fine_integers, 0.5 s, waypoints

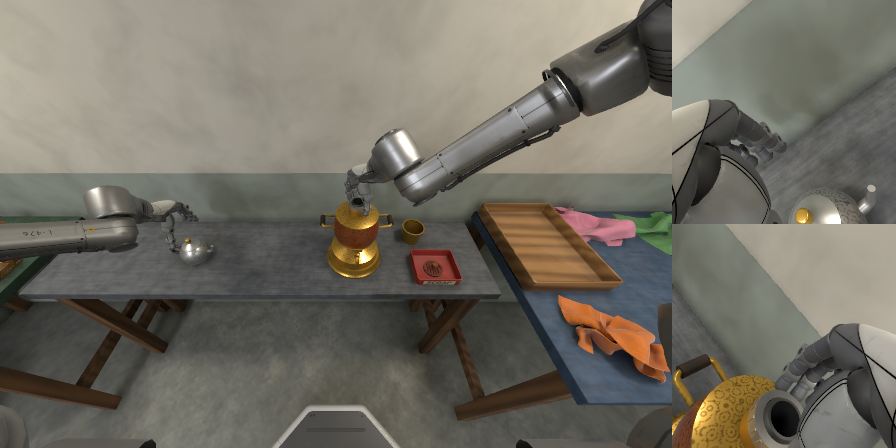R 636 -61 250, 0 -2 -100, 93 37 -1, 62, tips 12 11 134, 25 90 135, 6 90 135, -11 91 132. L 637 484 131, 0 0 -100, -100 3 0, 104, tips 9 10 133, 25 -111 135, 6 -113 135, -12 -113 132. Base. Head 0 46. Camera 136 1 684, 69 0 -72, 0 -100 0
63571,-6122,25046,17572,25921,-204,6213,1217,1136,13381,2508,8952,13549,629,8984,13548,-1101,9090,13179,63699,48350,13084,21898,-22510,34,10370,878,983,13311,2528,-11076,13542,650,-11259,13537,-1159,-11329,13154,0,0,0,3,7997

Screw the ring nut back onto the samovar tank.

63652,-6231,25181,1066,31350,-52,6224,1208,1092,13382,2506,8904,13553,628,8964,13545,-1101,9109,13181,63693,48416,13054,21904,-22511,23,10370,859,913,13318,2529,-11220,13578,643,-11291,13581,-1153,-11349,13149,-1,-7,-5,5,7996
